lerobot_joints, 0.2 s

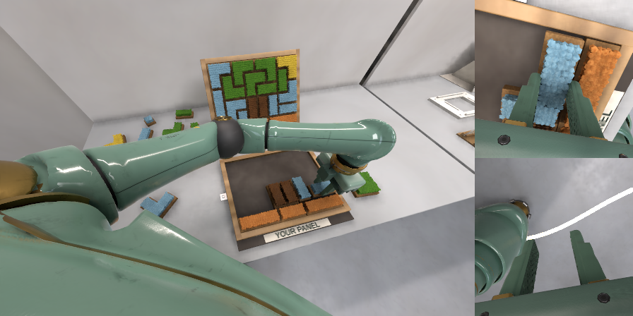R joints 98 116 -87 136 -124 111 -15, 249 -465 143, 0 0 -100, -2 -100 0, 36. L joints 75 -9 -76 72 104 -123 68, 451 -108 46, 0 0 -100, -78 -63 0, 29. Torso joints 289. Base. Head 26 54. Camera 151 31 486, 52 25 -81, 43 -90 0
{"right_j1.pos": 98.2, "right_j2.pos": 116.1, "right_j3.pos": -86.6, "right_j4.pos": 135.9, "right_j5.pos": -124.3, "right_j6.pos": 111.2, "right_j7.pos": -15.2, "right_grip.pos": 33, "left_j1.pos": 75.4, "left_j2.pos": -9.2, "left_j3.pos": -75.6, "left_j4.pos": 72.4, "left_j5.pos": 104.4, "left_j6.pos": -123.0, "left_j7.pos": 68.1, "left_grip.pos": 26, "t1.pos": 289.0, "forward.pos": 0.0, "left.pos": 0.0, "turn_left.pos": 0.0, "pan.pos": 25.7, "tilt.pos": 54.4}

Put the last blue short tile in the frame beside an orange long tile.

{"right_j1.pos": 98.2, "right_j2.pos": 116.1, "right_j3.pos": -86.6, "right_j4.pos": 135.9, "right_j5.pos": -124.3, "right_j6.pos": 111.2, "right_j7.pos": -15.2, "right_grip.pos": 33, "left_j1.pos": 74.2, "left_j2.pos": -9.2, "left_j3.pos": -75.9, "left_j4.pos": 71.9, "left_j5.pos": 102.5, "left_j6.pos": -121.7, "left_j7.pos": 66.9, "left_grip.pos": 0, "t1.pos": 289.0, "forward.pos": 0.0, "left.pos": 0.2, "turn_left.pos": 0.0, "pan.pos": 25.7, "tilt.pos": 54.4}
